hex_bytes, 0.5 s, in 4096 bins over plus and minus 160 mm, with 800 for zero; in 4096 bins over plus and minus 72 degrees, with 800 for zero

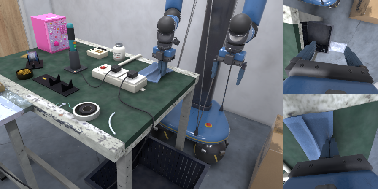R 114 443 930, 1 100 0, 82 0 -57, 6. L 371 400 805, 0 100 0, 82 0 -57, 94. Camera 1210, 2 52 85, 100 -4 0

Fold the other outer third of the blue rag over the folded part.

7F65A667E8037FF7FFF997FF800800800800800000
